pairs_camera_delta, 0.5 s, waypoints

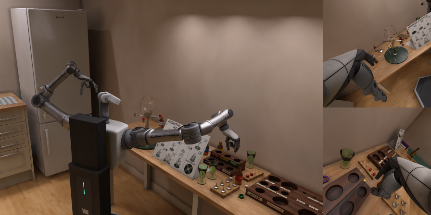R 466 277 1850, -2 94 35, 84 21 -51, 16, tips 15 28 134, 16 74 136, 7 47 80, -11 44 71. L -568 -120 2188, 7 99 15, -84 14 -53, 99, tips 9 6 133, 26 -109 135, 7 -109 135, -11 -44 72. Base. Camera 1782, 3 -95 -30

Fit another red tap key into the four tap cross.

R: position x=+123 y=+113 z=-39 rotation rx=-3.2 ry=+15.7 rz=+5.5 grip=-1 thumb thumb_x=+0 thumb_y=+0 thumb_z=+1 index index_x=-1 index_y=-1 index_z=+0 middle middle_x=+0 middle_y=+0 middle_z=+0 ring ring_x=+0 ring_y=+0 ring_z=+0 | L: position x=+1 y=+0 z=+0 grip=+1 thumb thumb_x=+0 thumb_y=+1 thumb_z=+0 index index_x=+0 index_y=+0 index_z=+0 middle middle_x=+0 middle_y=+0 middle_z=+0 ring ring_x=+0 ring_y=+0 ring_z=+0
